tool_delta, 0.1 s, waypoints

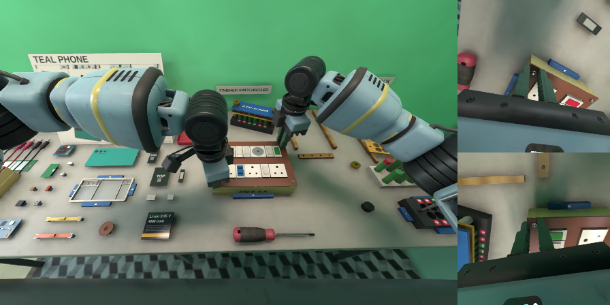R 173 380 368, 0 100 1, 21 1 -98, 15. L -37 381 221, 0 100 0, -29 0 96, 15. Base. Head 0 50. Camera 445, 0 77 64, 100 0 0

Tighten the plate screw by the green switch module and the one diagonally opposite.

R502500494501500425500 L500500494500500427500 B500500500 E504498
